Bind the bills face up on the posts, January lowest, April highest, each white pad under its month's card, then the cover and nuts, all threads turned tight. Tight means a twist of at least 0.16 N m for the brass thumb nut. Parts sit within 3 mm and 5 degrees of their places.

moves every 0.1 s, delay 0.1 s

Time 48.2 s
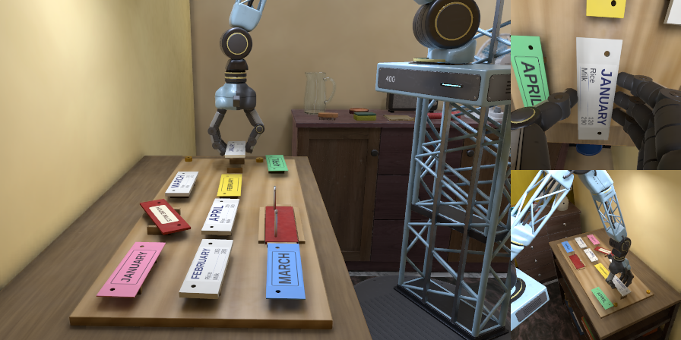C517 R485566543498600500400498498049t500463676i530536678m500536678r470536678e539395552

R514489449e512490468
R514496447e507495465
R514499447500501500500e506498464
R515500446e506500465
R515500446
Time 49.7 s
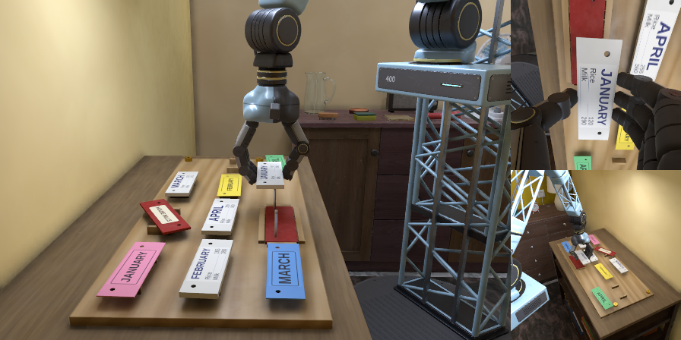C517 R508564459498600500400498501049t500463676i530536678m500536678r470536678e555396497

R511504459499501500500
R507506472
R504508486
R501506496
R500502499
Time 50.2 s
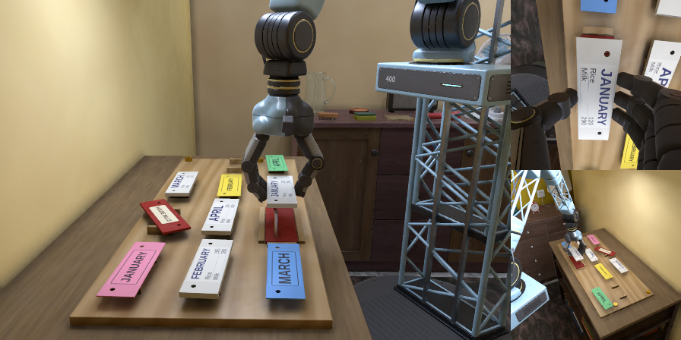C517 R511567446498600499400498502049t500463676i530536678m500536678r470536678e557400489

R500499500500500501500
hold
hold
R500503501
R500506501501500499500
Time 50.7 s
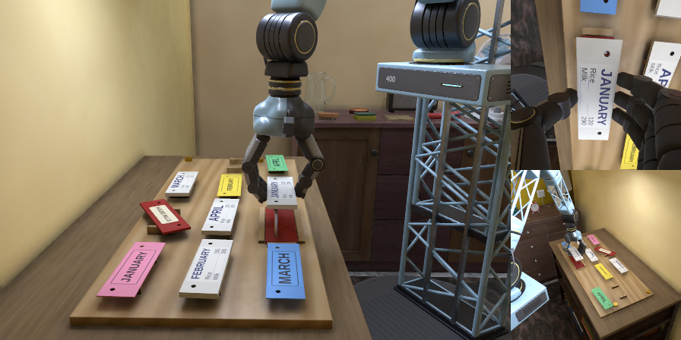C517 R511567446497600499400497502049t500463676i530536678m500536678r470536678e557400488

R500508500
R500508500
R500505500
hold
hold
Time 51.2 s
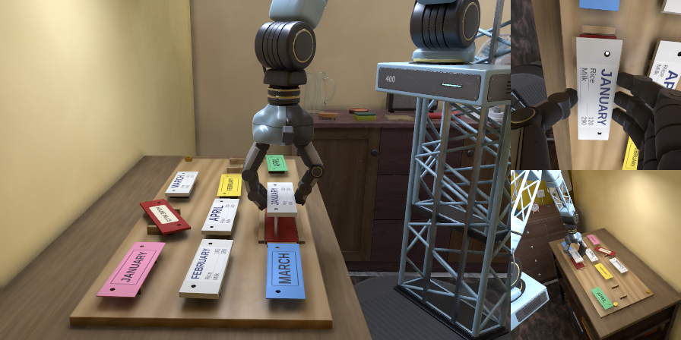C517 R511570446498600500400498502049t500463676i530536678m500536678r470536678e556402487

hold
R500504501
R500509501e493506500
R500517500
R500521500
R500518500
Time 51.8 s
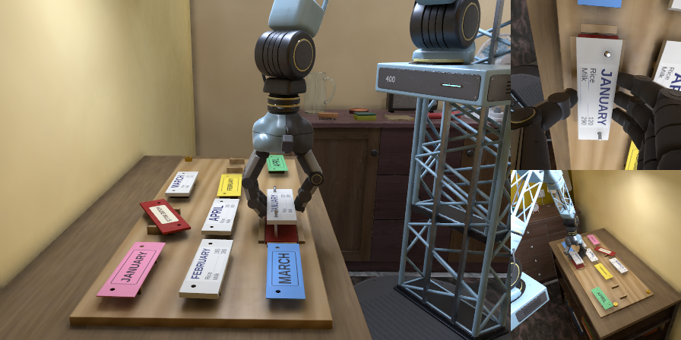C517 R511577446498600500400498502049t500463676i530536678m500536678r470536678e552407485

R500513500t500505499i500497499m500497499r500497499
R500506501t500502500i500499500m500499500r500499500
Rt500499500i500501500m500501500r500501500
hold
Rt500499500i500501500m500501500r500501500
Rt500499500i500501500m500501500r500501500
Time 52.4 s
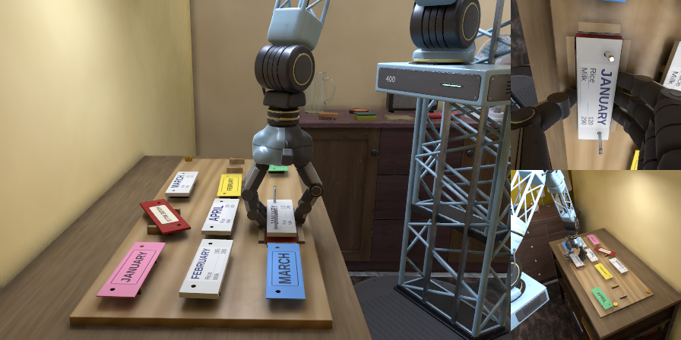C517 R511580446498600500400498502052t500461676i530537678m500537678r470537678e551409484

Rt500497500i500504500m500503500r500503500
hold
Rt500497500i500502500
Ri500501500
Rm500501500r500501500
hold
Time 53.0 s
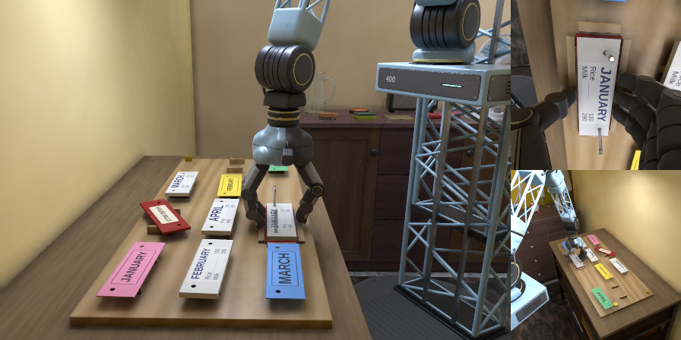C517 R511580446498600500400498502059t500458676i530540678m500540678r470540678e551409484

hold
R500494500t500496500i500503500m500504500r500504500
R500486500
R500472500t500497500
R497463497
R484466486
R469478473
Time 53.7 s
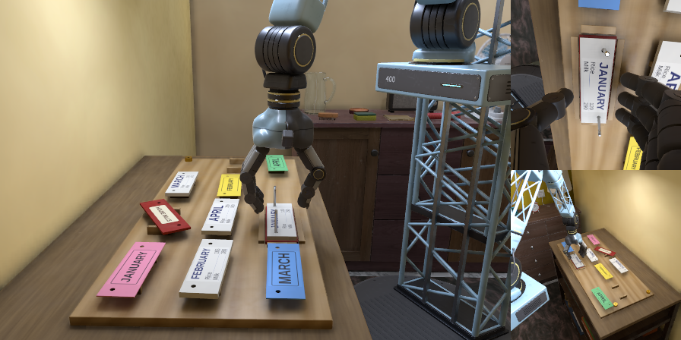C517 R511568445498600500400498502065t500455676i530543678m500543678r470543678e556401488

R459491465
R457497463500501500500
R457500463
R457501462
R457501462500501500500
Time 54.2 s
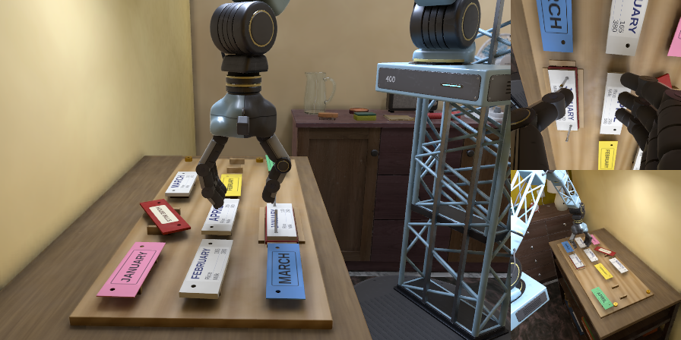C517 R489564427499600501400499503065t500454676i530543678m500544678r470543678e548414481

R457500462
R457500462499501501500
R457501463
R459502465499501501500
R461504467
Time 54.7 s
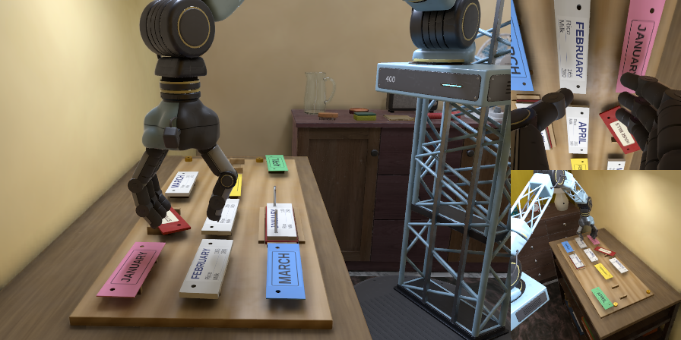C517 R467564407499600501400499504065t500454676i530543678m500544678r470543678e538436473

R466510470
R471519475
R481522484
R492519493
R499511499
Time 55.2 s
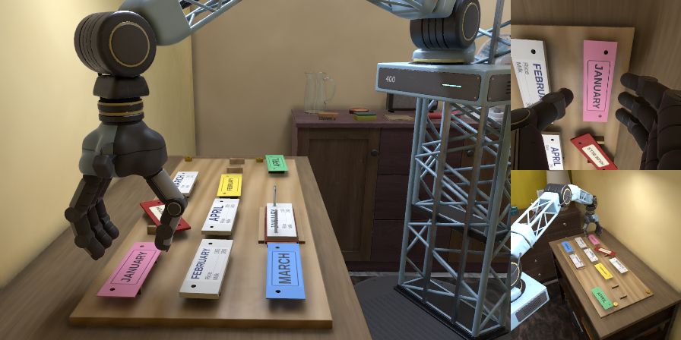C517 R452571395499600501400499505066t500454676i530543678m500544678r470543678e532460467

R500504500
hold
R500500500500501500500
hold
hold
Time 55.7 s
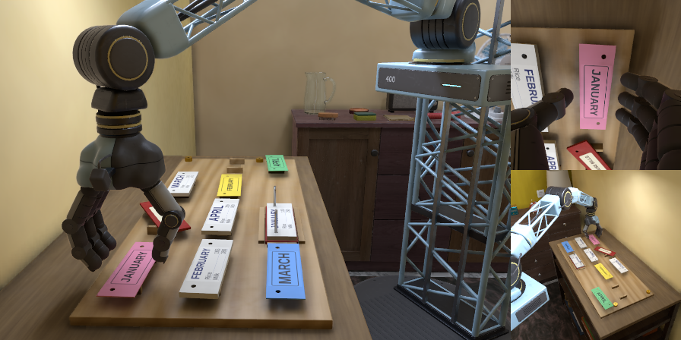C517 R452573394499600500400499506066t500454676i530543678m500544678r470543678e532461467

R500503502
R500506504
R500511506500499500500
R501514505
R501513503
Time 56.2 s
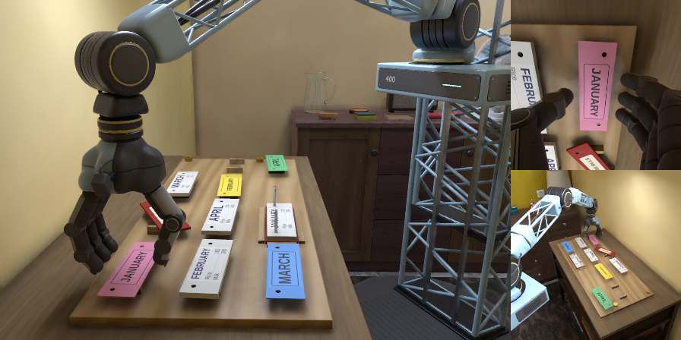C517 R452576396499600500400499505066t500454676i530543678m500544678r470543678e531462467

R501510501
R500505500
hold
hold
Rt500502500i500499500m500499500r500499500
Rt500505500i500495500m500495500r500495500
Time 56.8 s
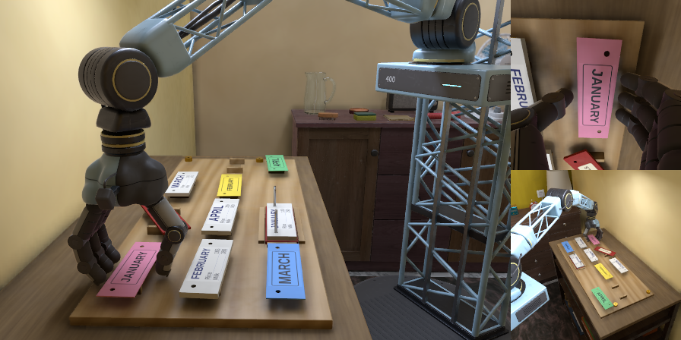C517 R452580396499600500400499505065t500455676i530543678m500543678r470543678e531463467

hold
Rt500505500i500495500m500495500r500495500
Rt500505500i500496500m500495500r500495500
Rt500501500i500499500m500499500r500499500
Rt500501500i500499500m500499500r500499500
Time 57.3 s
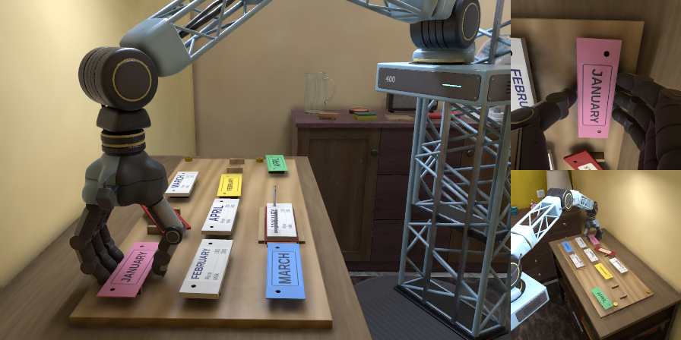C517 R452580396499600500400499505053t500461676i530537678m500537678r470537678e531463467

Rt500501500
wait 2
R500494501
R500487501t500501500
R501475501
R505468504
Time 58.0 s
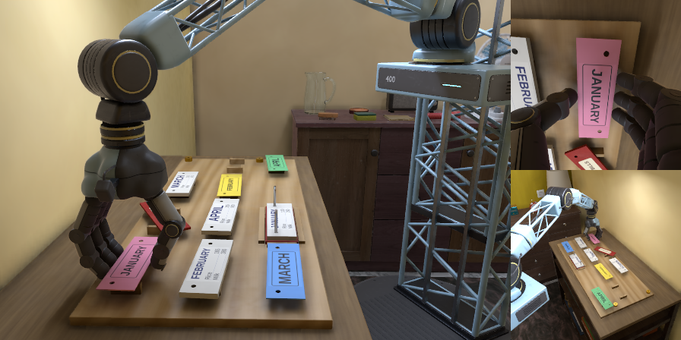C517 R453575397499600500400499505052t500461676i530537678m500537678r470537678e532459468

R514467512m500499500r500499500
R525474521t500501500e511447515
R533484528
R538493533
R541498535
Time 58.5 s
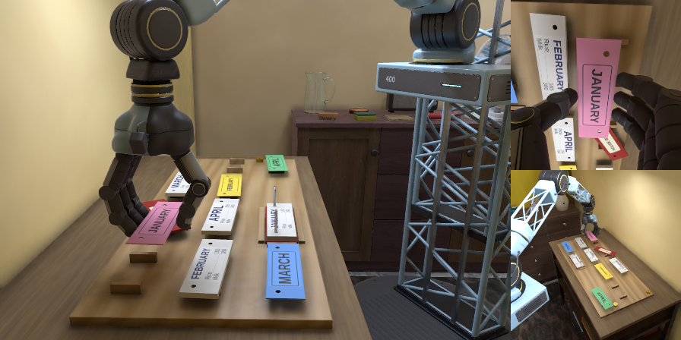C517 R466564408498600500400498505052t500461676i530537678m500537678r470537678e538433475

R542499535501499499500
R541499535
R541499535
R541499535
R541499535500499499500
